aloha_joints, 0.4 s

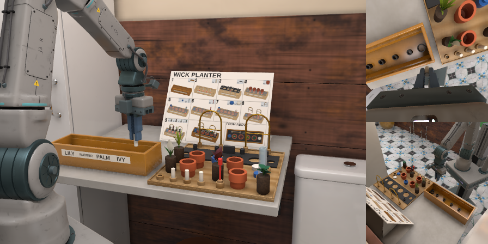R joints -32 12 -16 118 4 51 6, 448 126 128, -1 0 -100, 13 -99 0, 11. Torso joints 491. Camera -190 -641 427, 72 65 -25, 67 -75 -2
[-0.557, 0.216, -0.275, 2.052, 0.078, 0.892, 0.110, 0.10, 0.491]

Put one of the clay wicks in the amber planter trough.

[-0.709, 0.272, -0.186, 1.968, 0.062, 0.915, 0.330, 0.00, 0.491]
